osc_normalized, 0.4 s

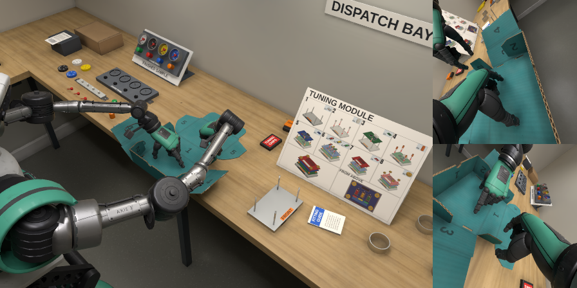R 650 -131 967, 17 0 -98, 7 100 2, 29, tips 15 16 125, 15 77 125, 6 43 74, -10 40 66, -22 39 59. L 548 -8 893, 0 0 -100, -32 95 0, 69, tips 15 11 123, 15 -103 124, 6 -43 74, -10 -41 66, -22 -39 60. Base. Camera -51 -802 1886, 54 50 -68, 68 -74 0

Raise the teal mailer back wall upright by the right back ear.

[-0.004, 0.006, -0.195, 0.000, 0.000, 0.000, 0.39, 0.000, 0.000, 0.000, 0.000, 0.000, 0.000, 0.000, 0.000, 0.000, 0.000, 0.000, 0.000, 0.000, 0.000, 0.000, 0.000, 0.000, 0.000, 0.000, 0.000, 0.000, -0.13, 0.000, 0.000, 0.000, 0.000, 0.000, 0.000, 0.000, 0.000, 0.000, 0.000, 0.000, 0.000, 0.000, 0.000, 0.000, 0.000, 0.000, 0.000]
